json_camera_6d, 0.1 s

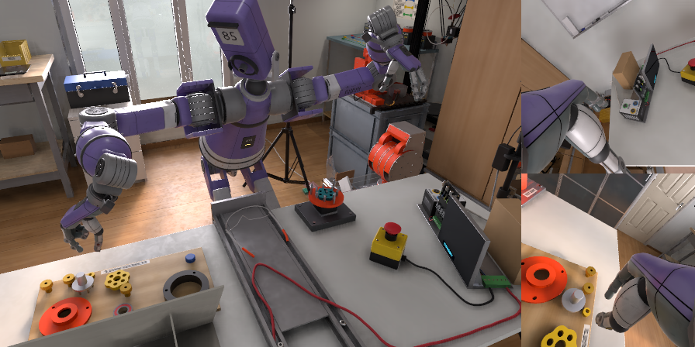R -411 175 870, 2 86 51, -100 4 -4, 14, tips 15 26 125, 15 67 125, 6 43 74, -10 40 66. L 430 -250 1130, 1 86 50, -69 -36 63, 96, tips 15 12 123, 21 -106 124, 4 -106 125, -13 -107 122. Base. Camera 688, -1 -87 -50
{"right": {"position": [-0.411, 0.175, 0.870], "rotation": [0.051, 0.504, -0.862, -0.999, 0.041, -0.035], "gripper": 0.014, "thumb": [0.015, 0.026, 0.125], "index": [0.015, 0.067, 0.125], "middle": [0.006, 0.043, 0.074], "ring": [-0.010, 0.040, 0.066]}, "left": {"position": [0.430, -0.250, 1.130], "rotation": [-0.720, 0.354, -0.597, -0.694, -0.357, 0.625], "gripper": 0.096, "thumb": [0.015, 0.012, 0.123], "index": [0.021, -0.106, 0.124], "middle": [0.004, -0.106, 0.125], "ring": [-0.013, -0.107, 0.122]}, "base": [0.000, 0.000, 0.000]}

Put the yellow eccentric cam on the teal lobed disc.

{"right": {"position": [-0.416, 0.215, 0.889], "rotation": [0.051, 0.499, -0.865, -0.999, 0.036, -0.038], "gripper": 0.013, "thumb": [0.015, 0.027, 0.124], "index": [0.015, 0.067, 0.125], "middle": [0.006, 0.043, 0.075], "ring": [-0.010, 0.040, 0.066]}, "left": {"position": [0.430, -0.251, 1.130], "rotation": [-0.720, 0.353, -0.597, -0.694, -0.357, 0.625], "gripper": 0.096, "thumb": [0.015, 0.012, 0.123], "index": [0.021, -0.106, 0.124], "middle": [0.004, -0.106, 0.125], "ring": [-0.013, -0.107, 0.122]}, "base": [0.000, 0.000, 0.000]}
